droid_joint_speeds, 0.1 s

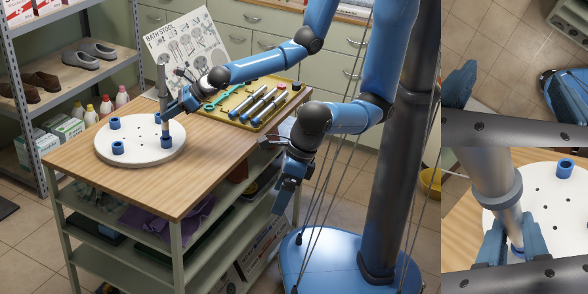R joints -16 11 72 -27 -32 -147, 660 -102 150, 82 -1 -57, -1 -100 0, 24. L joints 44 -3 118 11 -101 124, 379 450 230, 30 4 -95, -24 -96 -12, 94. Torso joints 842. Base. Camera 595 1431 1047, -6 -83 -56, -100 8 -1

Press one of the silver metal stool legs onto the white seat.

[0.00, 0.06, -0.30, -0.19, 0.21, 0.22, 1.00, 0.00, 0.00, 0.00, 0.00, 0.00, 0.00, 0.00, 0.000, 0.000, 0.000, 0.00]
